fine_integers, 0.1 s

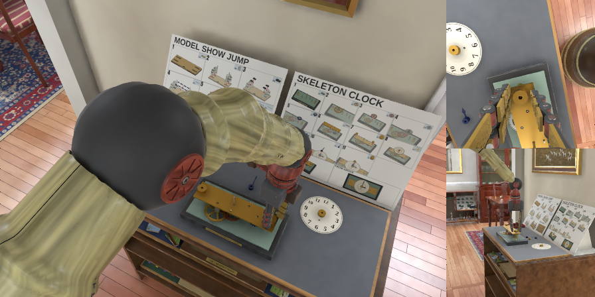R 641 -160 113, 1 0 -100, -97 23 -1, 33. Base. Camera 200 -225 895, 58 27 -77, 44 -90 1
64112,-16042,11337,-19489,24587,-81,3338,0,0,0

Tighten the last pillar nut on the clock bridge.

64131,-16085,11372,-25217,18723,-100,3341,13,3,0
